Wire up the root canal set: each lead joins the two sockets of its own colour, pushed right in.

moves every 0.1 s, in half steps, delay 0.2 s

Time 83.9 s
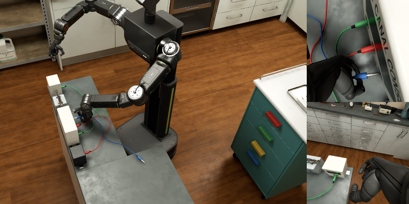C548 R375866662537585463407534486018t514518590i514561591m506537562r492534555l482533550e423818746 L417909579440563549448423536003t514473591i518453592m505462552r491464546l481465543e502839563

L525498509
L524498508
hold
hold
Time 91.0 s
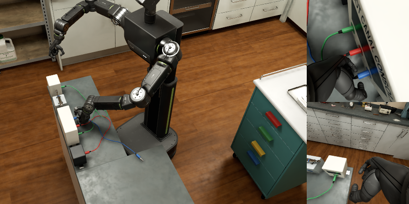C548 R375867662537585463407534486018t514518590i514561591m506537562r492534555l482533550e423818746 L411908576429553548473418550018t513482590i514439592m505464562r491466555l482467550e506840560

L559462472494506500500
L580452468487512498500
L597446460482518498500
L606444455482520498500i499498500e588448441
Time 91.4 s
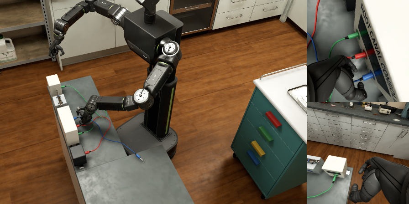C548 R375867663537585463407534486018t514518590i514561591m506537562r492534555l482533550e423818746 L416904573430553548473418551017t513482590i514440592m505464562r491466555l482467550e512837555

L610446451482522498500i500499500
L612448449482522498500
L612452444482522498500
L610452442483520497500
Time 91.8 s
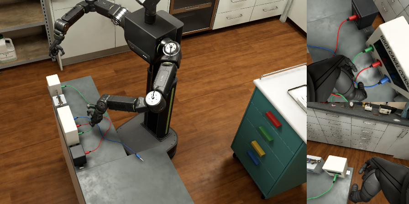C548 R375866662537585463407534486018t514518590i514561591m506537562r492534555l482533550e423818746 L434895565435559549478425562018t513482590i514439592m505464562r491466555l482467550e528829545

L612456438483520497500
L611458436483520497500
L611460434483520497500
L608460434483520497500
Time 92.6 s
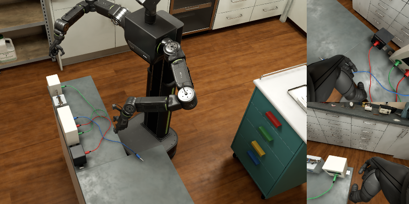C548 R375866662537585463407534486018t514518590i514561591m506537562r492534555l482533550e423818746 L472880543449571548494441581018t513482590i514439592m505464562r491466555l482467550e566814541

L605462431482520498500
L605464431480520497500
L602466433477522497500
L596466439477524497500
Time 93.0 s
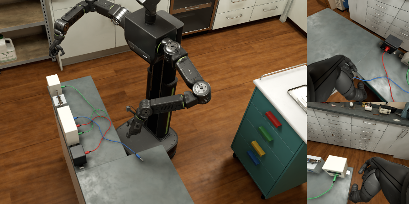C548 R375866662537585463407534486018t514518590i514561591m506537562r492534555l482533550e423818746 L489874532455576546502449586018t513482590i514439592m505464562r491466555l482467550e584809547

L581470451480522497500
L560476465484516498500
L534486481490510498500
hold
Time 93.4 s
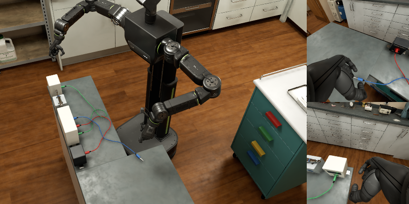C548 R375866662537585463407534486018t514518590i514561591m506537562r492534555l482533550e422817746 L509868519463583541515462591018t513482590i514439592m505464562r491466555l482467550e596806555

L504498499
hold
hold
hold
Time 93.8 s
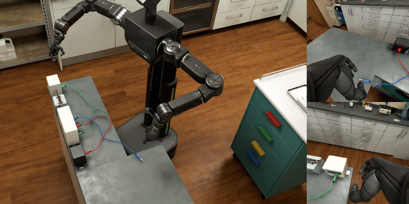C548 R375866662537585463407534486018t514518590i514561591m506537562r492534555l482533550e422817746 L513866517465585539519466592018t513482590i514439592m505464562r491466555l482467550e598805557

hold
hold
L500500503
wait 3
B500501500
B502506504
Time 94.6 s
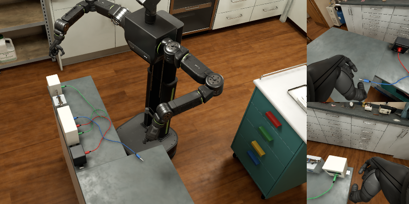C548 R375866662537585463407534486018t514518590i514561591m506537562r492534555l482533550e422817746 L513866517465585539519466592018t513482590i514439592m505464562r491466555l482467550e598805557

B504515510
B507525517
B509536523
B511545529
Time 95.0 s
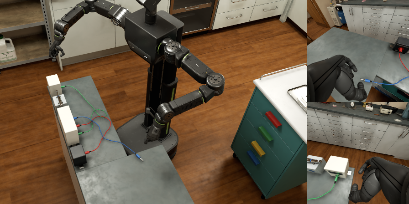C548 R376867661537585463407534485018t514518590i514561591m506537562r492534555l482533550e423817742 L514866516465586538518466592018t513482590i514439592m505464562r491466555l482467550e601805555

B513553533
B515558537
B515563540
B515565542
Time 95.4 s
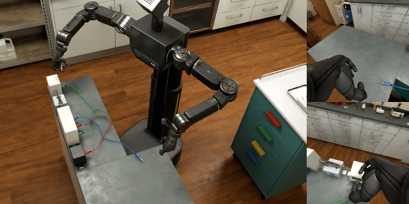C548 R387866630540585466409534477018t514518590i514561591m506537562r492534555l482533550e426817718 L537866498462585535510466593018t513482590i514439592m505464562r491466555l482467550e619805546

B515565542
B515563541
B515560539
B514555536
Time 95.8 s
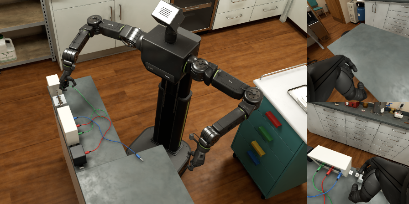C548 R404867595543585471412534468018t514518590i514561591m506537562r492534555l482533550e435818682 L567866480458585531500466594018t513482590i514439592m505464562r491466555l482467550e647805535

B512547531
B509539525
B507530519
B505519513
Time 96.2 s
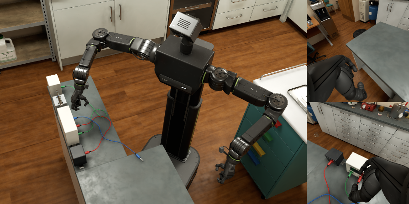C548 R429866556546585477416534457018t514518590i514561591m506537562r492534555l482533550e446818652 L605867462454585526489465593018t513482590i514439592m505464562r491466555l482467550e673805528

B502508506
hold
hold
hold
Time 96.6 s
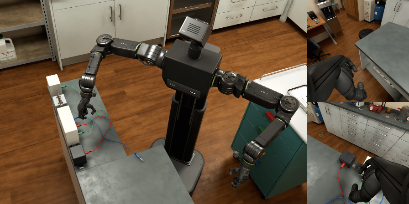C548 R438866545547585478418534454018t514518590i514561591m506537562r492534555l482533550e452818641 L618867458453585524485466593018t513482590i514439592m505464562r491466555l482467550e683805526

hold
hold
hold
Re503514500
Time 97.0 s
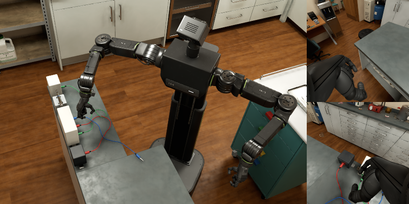C548 R436867546548585478418534454018t514518590i514561591m506537562r492534555l482533550e451817641 L616866459454585524485466593018t513482590i514439592m505464562r491466555l482467550e682805526

Re506526500
R507504502499500501500e507534499
R528514492494496503500e511540500
R556524483491494505500e513540502
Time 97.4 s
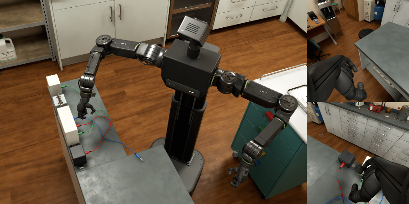C548 R437866546547585478418534454018t514518590i514561591m506537562r492534555l482533550e452820641 L617866458454585524485466593018t513482590i514439592m505464562r491466555l482467550e682805526

R584534472487490510500
R606540466486490511500
R616544462484488509500
R618546462486490508500
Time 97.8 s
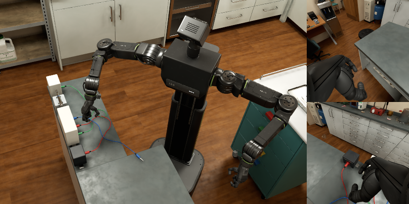C548 R445870543545586476419529450018t514518590i514561591m506537562r492534555l482533550e454826641 L617866458454585524485466593018t513482590i514439592m505464562r491466555l482467550e682805526

R616548462486490508500
R616550462486490508500
R613554462486490508500
R611558463486490508500
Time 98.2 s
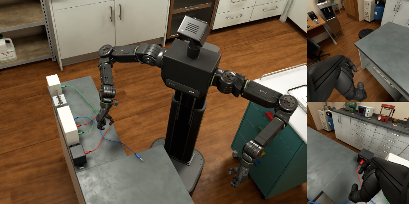C548 R465879536542586472420520443018t514518590i514561591m506537562r492534555l482533550e457837638 L617866458454585524485466593018t513482590i514439592m505464562r491466555l482467550e682805526

R608566463486490508500
R601572467487490510500
R591580471488492508500
R577580477488492508500
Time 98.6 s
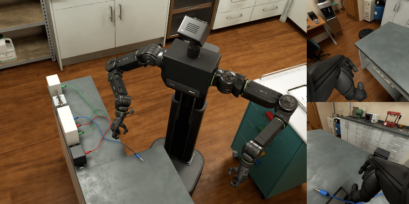C548 R485889529539586467423510437018t514518590i514561591m506537562r492534555l482533550e468856632 L617866458454585524485466593018t513482590i514439592m505464562r491466555l482467550e682805526

R558570483490494507500
R538554491493494504500
R520532498
hold
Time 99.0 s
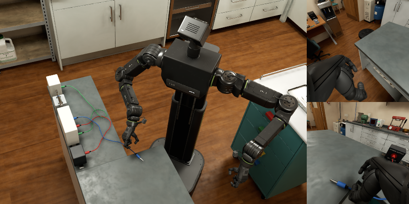C548 R499903523536585463426502432018t514518590i514561591m506537562r492534555l482533550e481867629 L617866458454585524485466593018t513482590i514439592m505464562r491466555l482467550e682805526

hold
hold
hold
hold
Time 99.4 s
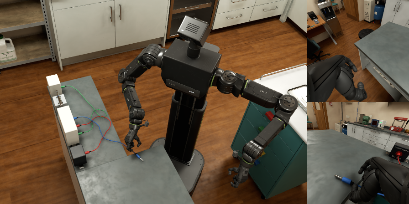C548 R502907523536585462427500431018t514518590i514561591m506537562r492534555l482533550e484869629 L617866458454585524485466593018t513482590i514439592m505464562r491466555l482467550e682805526

hold
R494500503
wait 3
R500498503
hold
R503504497499500501500t500504500i500496500
R510520485t501505500i501495500e512512483
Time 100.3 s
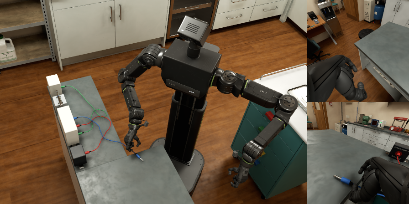C548 R501907523536585462427500431018t514518590i514561591m506537562r492534555l482533550e484869630 L617866458454585524485466593018t513482590i514439592m505464562r491466555l482467550e682805526

R518534475e521520472
R521544472i501495500e526522470
R518542475i500495500e528520474
R512534486t500502500i500495500e522514485
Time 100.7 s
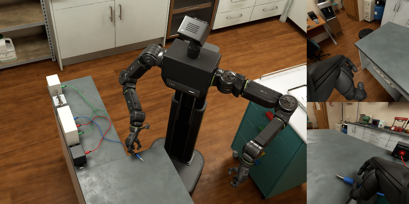C548 R503911520536585462427500431011t514523590i515556591m506537562r492534555l482533550e486871627 L617866458454585524485466593018t513482590i514439592m505464562r491466555l482467550e682805526

R506526494t500503500i500495500e514508492
R501514501t500503500i501495500e506504497
Rt500503500i501495500e503502500
Rt500505498i501494497
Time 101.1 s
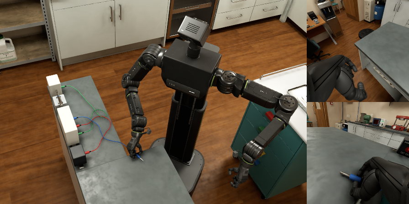C548 R505917517536585462427500431005t515525590i515550592m506537562r492534555l482533550e490873624 L617867458454585524485466593018t513482590i514439592m505464562r491466555l482467550e682805526

Rt502516492i503485491m500500498r500500498l500500498
Rt503524484i505479482m500500497l501500498
Rt503525483i505478482r500500498
Rt503524484i505479483m500500497r500500498l501500498
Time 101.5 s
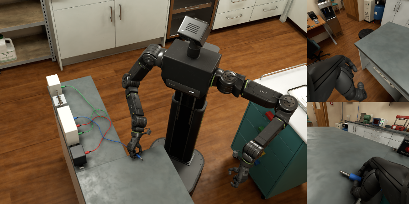C548 R505917517536585462427500431003t515527590i515548591m506537562r492534555l482533550e490874624 L617867458454585524485466593018t513482590i514439592m505464562r491466555l482467550e682805526

R497496506499504499500t502520488i504481487r500500498
R487488515497512494500t502516492i503484491m500500497r500500498l500500498
R474480528499520490500t501512494i502487493r500500498l500500498
R458472543499530484500m500500497r500500498
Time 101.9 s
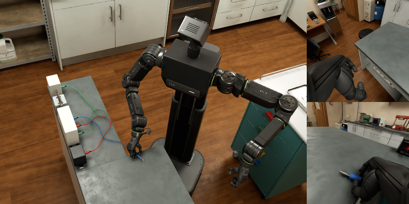C548 R505917517536585461427500432002t515528590i516548591m506537558r492534552l483533547e490874624 L617866458454585524485466593018t513482590i514439592m505464562r491466555l482467550e682805526

R446466557499536482500i502487492r500500498l500500498e500482555
R439466566498540480500t502514492i502485490m500500498r500500498e500476564
R433470572498542477500t503517490i502483488m500501498r500501498l500501499
R429474576498542477500t503520489i503481487l500501499
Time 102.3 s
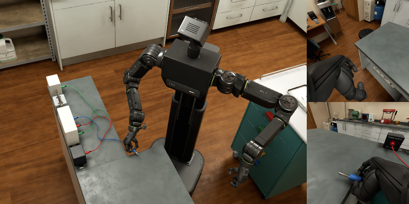C548 R498912524536581454416507447002t514527590i516548592m506537554r492534549l482533545e491872631 L617867458454585524485466593018t513482590i514439592m505464562r491466555l482467550e682805526

R424478580499542479500t504522487i505480485
R423480584499542479500t504524484i505478482r499501499l500501499
R420484587499544479500t504525483i505477481e504456568
R417486590499544479500e503452567
